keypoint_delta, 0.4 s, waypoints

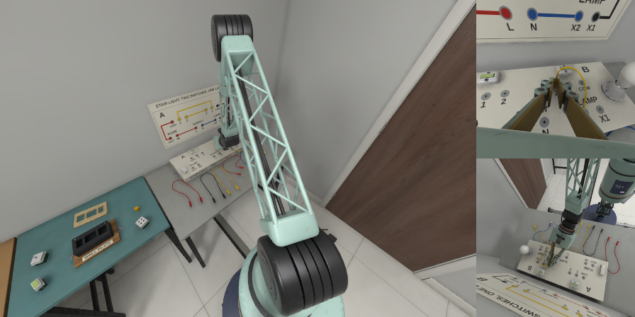R -154 752 960, -32 63 71, 92 1 40, 11. Base. Camera 1631, 0 69 72, 100 0 0

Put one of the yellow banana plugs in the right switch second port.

R500512500510502504490501496 B500501500
